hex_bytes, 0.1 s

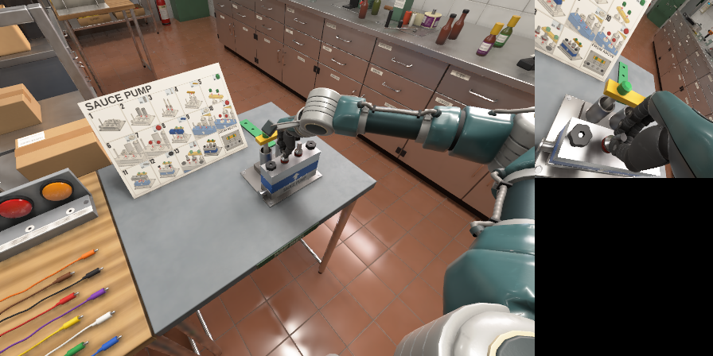R 51 465 507, -2 100 3, -35 -3 94, 1, tips 21 36 124, 21 57 127, 5 46 123, -11 43 56, -22 42 51. Base. Head -23 49. Camera 1470, 0 75 66, 100 0 0

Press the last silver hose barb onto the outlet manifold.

7FA7EF812800800800FFF800800800800800800800800800800800800800800800800800800800800
